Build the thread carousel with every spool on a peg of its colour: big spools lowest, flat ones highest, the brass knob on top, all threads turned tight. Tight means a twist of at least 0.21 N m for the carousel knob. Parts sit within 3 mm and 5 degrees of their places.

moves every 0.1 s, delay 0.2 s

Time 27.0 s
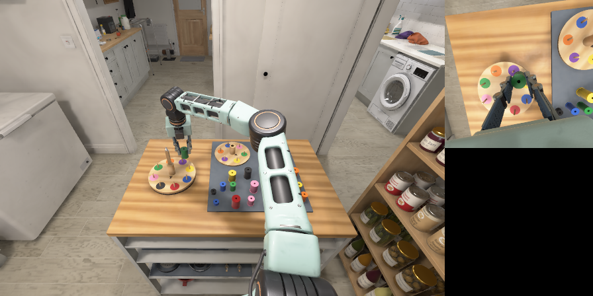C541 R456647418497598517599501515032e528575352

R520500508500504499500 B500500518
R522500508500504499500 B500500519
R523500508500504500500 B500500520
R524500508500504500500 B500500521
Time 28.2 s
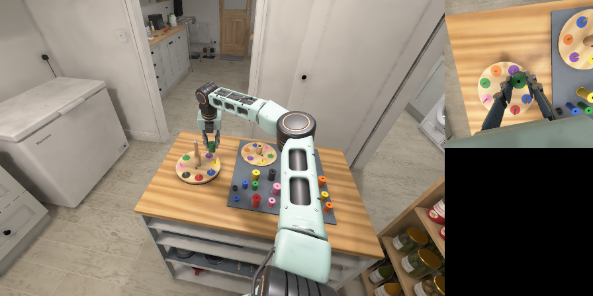C541 R488647428500598518600501495032e545575350

R530500505500505499500 B500500524
R529500505500505500500 B500500524
R529500504500504500500 B500500525
R530500503500505500500 B500500525
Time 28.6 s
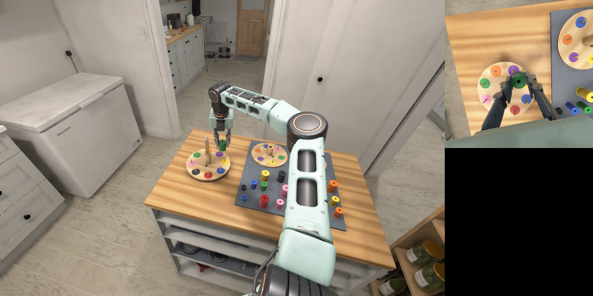C541 R501647430502598517599500488032e552574348

R530500503500505500500 B500500525
R530500503500505500500 B500500524
R529500502500505500500 B500500524
R528499501500504500500e515503494 B500500524
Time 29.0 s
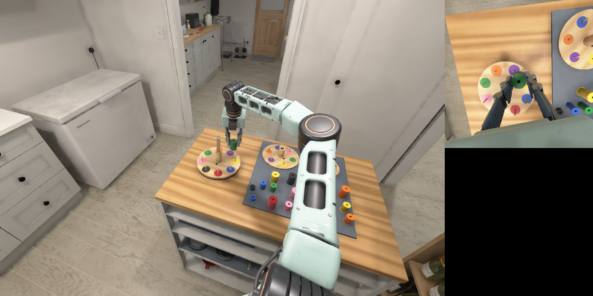C541 R514647432503598517598500481032e558574345

R528499501500504500500 B500500523
R529501500500505499500 B500500523
R528501500500505499500 B500500523
R526500499500504500500 B500500522
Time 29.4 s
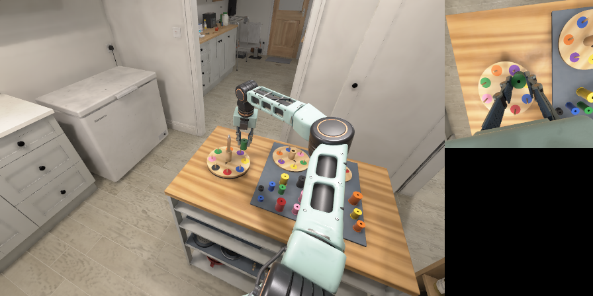C541 R528647432505598517596500473032e565575342

R526500499500504500500 B500500522
R526500498500504500500 B500500521
R524500498500504500500 B500500520
R523500498500504500500 B500500519
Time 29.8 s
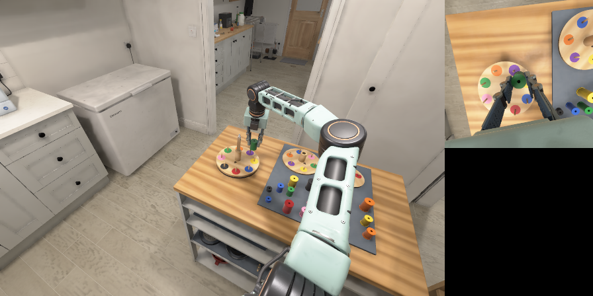C541 R538647432506598517595500468032e570575340

R523500498500504500500 B500500519
R521499497500504500500 B500500518
R519499497500503500500 B500500516
R519500497500503500500 B500500516
